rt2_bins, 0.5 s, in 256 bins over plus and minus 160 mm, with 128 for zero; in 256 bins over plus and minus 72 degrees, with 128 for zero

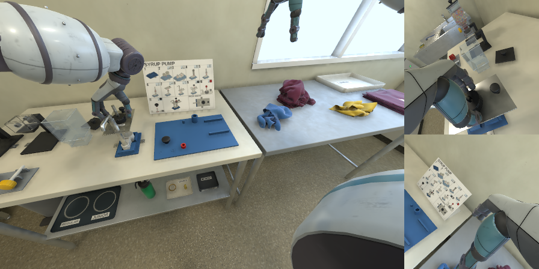R 601 -620 411, 0 0 -100, 100 0 0, 119, tips 21 -14 152, 30 130 154, 6 130 155. L 821 0 142, 0 -1 -100, -27 -96 1, 56, tips 22 -20 153, 34 -96 154, 9 -96 155. Base. Camera 220 -45 479, 62 -40 -68, -54 -84 0

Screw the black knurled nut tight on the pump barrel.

0 128 128 128 128 128 128 0 128 128 128 128 128 128 128 128 128 129 127 128 128 128 197 138 128 128 128 128 128 128 128 128 128 128 128 128
